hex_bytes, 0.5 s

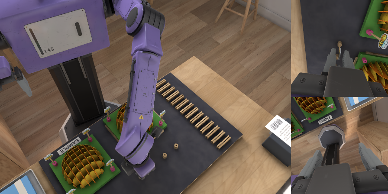R -383 545 377, 0 100 0, -90 0 -44, 94. L -26 745 239, 3 100 2, -64 0 77, 20. Base. Camera 847, -1 82 57, 100 1 0

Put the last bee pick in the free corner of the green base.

800800800800800800000801801804800800800F13800800800
